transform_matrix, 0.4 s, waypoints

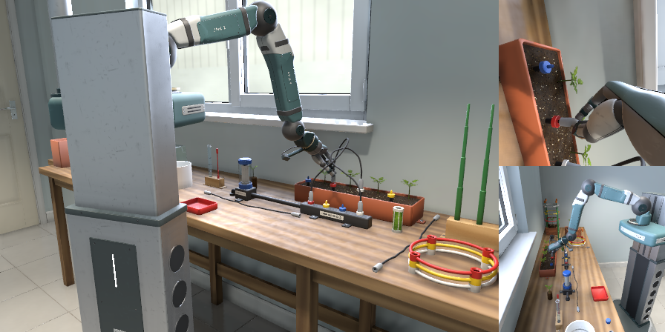R 547 -375 131, 6 -58 -81, 100 -2 9, 1, tips 15 35 124, 16 58 126, 6 44 74. Base. Camera -791 -603 459, 90 37 -22, 37 -93 -2
matrix: 0.065 0.996 0.062 0.547 0.811 -0.017 -0.585 -0.375 -0.581 0.089 -0.809 0.131; gripper: 0.001; thumb: 0.015 0.035 0.124; index: 0.016 0.058 0.126; middle: 0.006 0.044 0.074
base: 0.000 0.000 0.000

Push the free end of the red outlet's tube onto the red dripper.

matrix: 0.064 0.996 0.065 0.547 0.812 -0.014 -0.583 -0.375 -0.580 0.090 -0.810 0.131; thumb: 0.018 0.054 0.117; index: 0.019 0.039 0.118; middle: 0.006 0.044 0.071
